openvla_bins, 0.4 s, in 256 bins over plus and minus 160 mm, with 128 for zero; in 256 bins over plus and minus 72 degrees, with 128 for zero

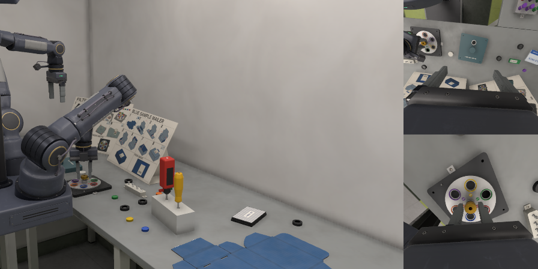R -498 175 1736, -4 97 23, 96 -3 29, 35. L -666 -168 1883, -4 97 23, -67 -20 72, 110. Base. Camera 651, 4 -97 -24

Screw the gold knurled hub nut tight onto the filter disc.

128 128 128 127 139 131 56 128 128 128 128 128 128 255 128 128 128
